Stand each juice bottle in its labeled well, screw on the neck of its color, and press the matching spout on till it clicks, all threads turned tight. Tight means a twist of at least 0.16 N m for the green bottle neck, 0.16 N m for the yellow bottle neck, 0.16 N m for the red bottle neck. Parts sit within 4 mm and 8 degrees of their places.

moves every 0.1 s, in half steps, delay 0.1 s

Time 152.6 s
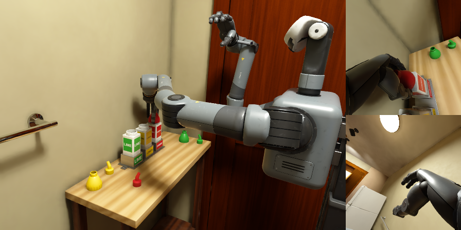C516 R542489479453532418473406479068t517504624i527589625m506589625r484589621e576586520 L478591532500600500507500400055t517488624i527418625m506417625r485423621e504551424

L504500500500412500500m500499500
L504502502501412498500t500502500i500499500r499494500
L501500503501412498500t500501500i500501500
L499500502500410500500
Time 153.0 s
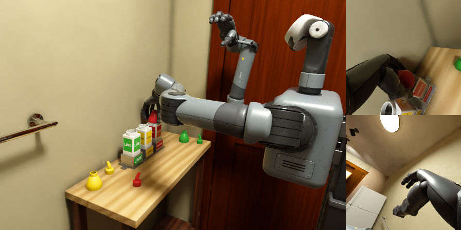C516 R542489479453532418473406479068t517504624i527589625m506589625r484589621e576586520 L478591532501600500573499431059t517491624i527416625m506416625r484417621e504548424

L501498503499410502500e539490562
L502500501500410500500
L502500501500416500500
L503502499500448500500
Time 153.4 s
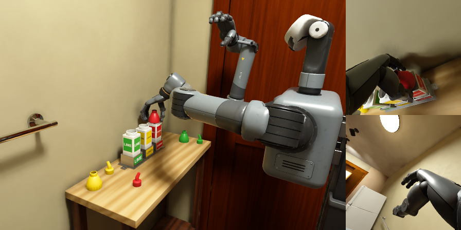C516 R542489479453532418473406479068t517504624i527589625m506589625r484589621e576586520 L478591532501600501599500490058t517491624i527416625m506416625r484416621e515547438

hold
hold
L501498498498500499500
hold
